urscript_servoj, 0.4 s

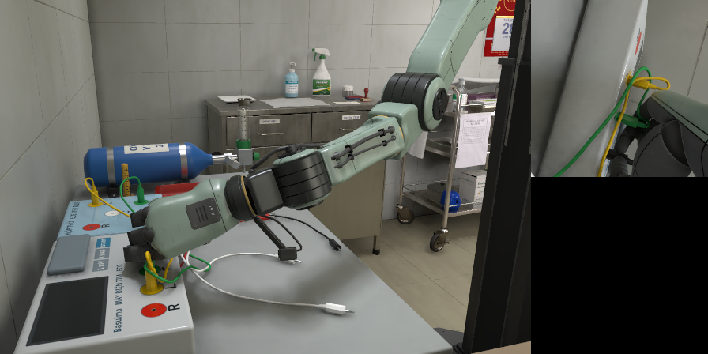R joints -39 42 42 -69 -49 7, 798 333 86, 59 -68 -43, 76 65 2, 0, tips 21 41 130, 24 66 133, 8 54 75, -14 52 67. Torso joints 631. Base. Camera 716 999 385, -15 -95 -29, -99 15 0
servoj([-0.6841, 0.7394, 0.7341, -1.2034, -0.8616, 0.1252])
rq_move(255)
set_thumb([0.021, 0.041, 0.130])
set_index([0.024, 0.066, 0.133])
set_middle([0.008, 0.054, 0.075])
set_ring([-0.014, 0.052, 0.067])
set_torso([0.631])
set_base([0.000, 0.000, 0.0000])

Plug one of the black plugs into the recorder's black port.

servoj([-0.6826, 0.7386, 0.7380, -1.2028, -0.8612, 0.1202])
rq_move(234)
set_thumb([0.023, 0.036, 0.129])
set_index([0.024, 0.078, 0.131])
set_middle([0.008, 0.053, 0.087])
set_ring([-0.014, 0.049, 0.077])
set_base([0.000, 0.000, -0.0002])
